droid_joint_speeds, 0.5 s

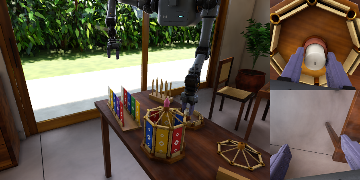R joints -44 114 2 121 -43 -6 129, 310 -435 303, 0 0 -100, 0 100 0, 94. L joints 1 0 10 77 0 -78 -25, 416 311 65, 0 0 -100, 26 97 0, 42. Torso joints 658. Base. Camera 1378 627 600, -74 -56 -38, -61 79 1

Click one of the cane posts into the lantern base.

[0.00, 0.00, 0.00, 0.00, 0.00, 0.00, 0.00, 0.00, -0.05, -0.01, -0.01, 0.20, 0.00, -0.15, 0.01, 0.69, 0.000, 0.000, 0.000, 0.000]
